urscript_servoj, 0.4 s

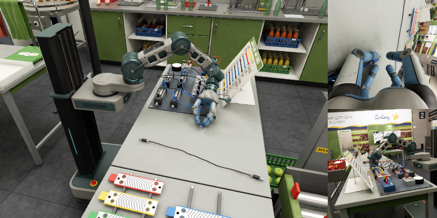R joints 2 -19 59 79 77 44 109, 601 -162 885, -19 -79 -58, -78 -23 58, 36, tips 0 -27 158, 28 0 157, 0 28 157, -27 0 158. Torso joints 567. Base. Camera 564 -1046 1584, -13 80 -59, 99 16 -1
servoj([0.0376, -0.3283, 1.0309, 1.3849, 1.3495, 0.7619, 1.8937])
rq_move(198)
set_thumb([0.000, -0.027, 0.158])
set_index([0.028, 0.000, 0.157])
set_middle([0.000, 0.028, 0.157])
set_ring([-0.027, 0.000, 0.158])
set_torso([0.567])
set_base([0.000, 0.000, 0.0000])

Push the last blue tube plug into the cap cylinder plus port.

servoj([0.0420, -0.3313, 1.0676, 1.3807, 1.3141, 0.7488, 1.9381])
rq_move(220)
set_thumb([0.000, -0.019, 0.155])
set_index([0.017, 0.000, 0.153])
set_middle([0.000, 0.017, 0.153])
set_ring([-0.015, 0.000, 0.154])
set_base([0.000, 0.000, 0.0001])
